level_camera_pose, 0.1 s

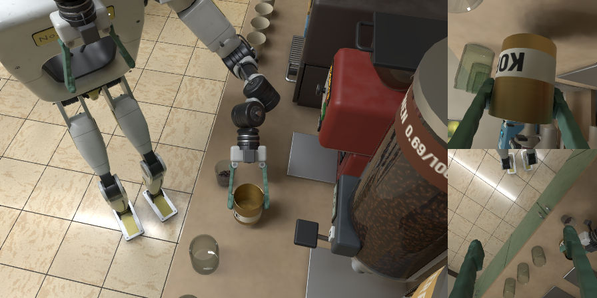R -276 616 624, 0 100 0, 84 0 54, 124. L 63 989 488, 0 55 -84, 100 0 0, 85. Camera 1987, 0 83 56, 100 1 0
R431654406500600500584500554124 L516747372500555416600500500085

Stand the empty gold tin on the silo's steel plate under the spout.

L527747365507555416600500509076
